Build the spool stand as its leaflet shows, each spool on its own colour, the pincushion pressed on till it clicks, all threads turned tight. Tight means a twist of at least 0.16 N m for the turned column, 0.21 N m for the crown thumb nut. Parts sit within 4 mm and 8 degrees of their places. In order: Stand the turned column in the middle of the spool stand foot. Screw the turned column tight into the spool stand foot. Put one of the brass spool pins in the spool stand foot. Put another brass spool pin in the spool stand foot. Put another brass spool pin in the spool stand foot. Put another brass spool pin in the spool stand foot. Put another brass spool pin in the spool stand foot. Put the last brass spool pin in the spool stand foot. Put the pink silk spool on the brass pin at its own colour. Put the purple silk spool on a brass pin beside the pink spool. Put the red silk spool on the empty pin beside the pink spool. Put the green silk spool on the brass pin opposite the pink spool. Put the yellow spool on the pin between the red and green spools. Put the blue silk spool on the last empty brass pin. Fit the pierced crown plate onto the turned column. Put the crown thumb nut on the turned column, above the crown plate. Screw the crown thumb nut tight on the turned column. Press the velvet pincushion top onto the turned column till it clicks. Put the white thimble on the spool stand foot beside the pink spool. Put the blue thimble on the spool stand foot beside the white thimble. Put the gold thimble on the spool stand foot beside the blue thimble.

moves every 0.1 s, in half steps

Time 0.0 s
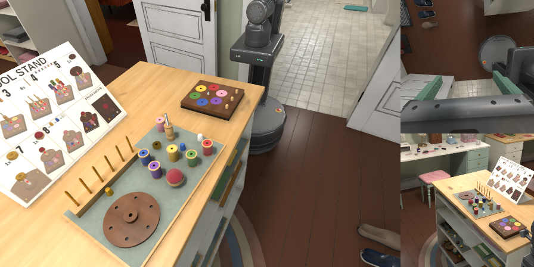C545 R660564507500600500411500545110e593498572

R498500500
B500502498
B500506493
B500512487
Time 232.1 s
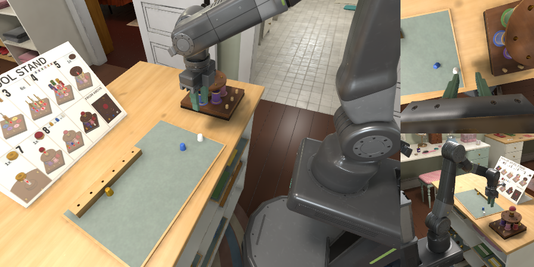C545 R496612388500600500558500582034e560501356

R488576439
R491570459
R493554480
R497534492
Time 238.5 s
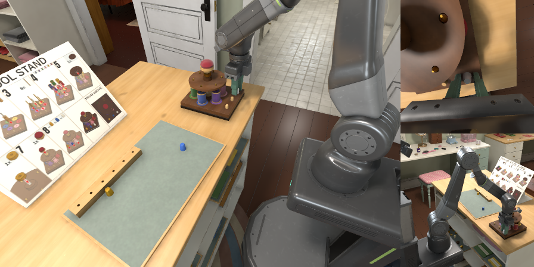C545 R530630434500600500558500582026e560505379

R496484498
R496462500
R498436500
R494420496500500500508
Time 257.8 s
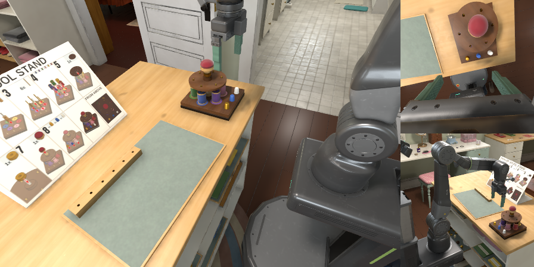C545 R518586411500600500558500582106e582497355

hold
hold
hold
hold
hold
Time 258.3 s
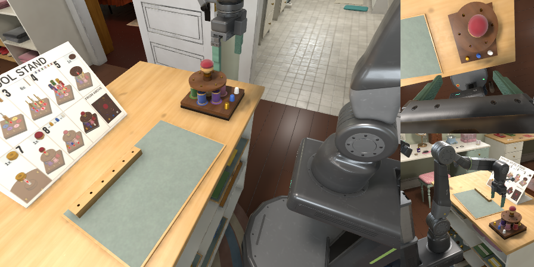C545 R518586411500600500558500582110e582497355

hold
hold
hold
hold
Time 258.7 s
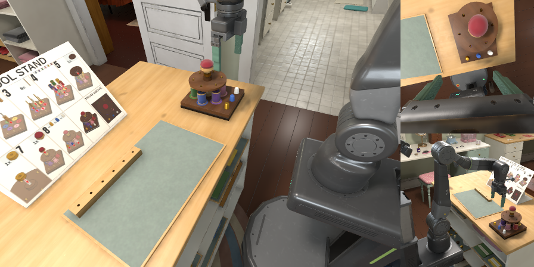C545 R518586411500600500558500582110e582497355

hold
hold
hold
hold
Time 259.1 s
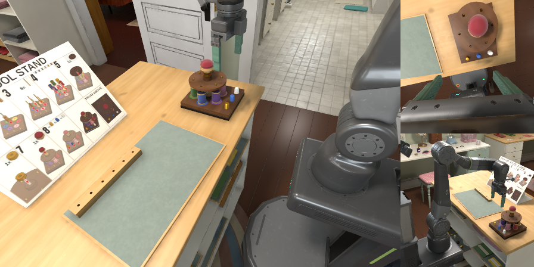C545 R518586411500600500558500582110e582497355

done
